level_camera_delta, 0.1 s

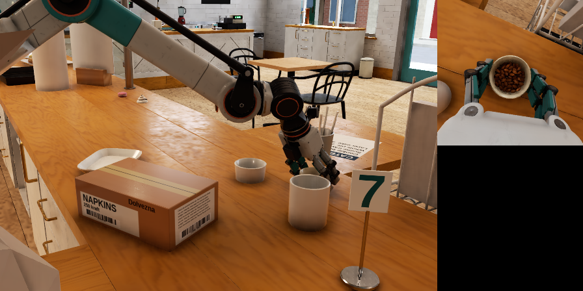R 243 408 1011, 40 85 34, 64 0 -76, 80. Camera 1362, 0 31 95, 100 -1 0

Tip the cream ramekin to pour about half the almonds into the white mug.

R498479494499497501468
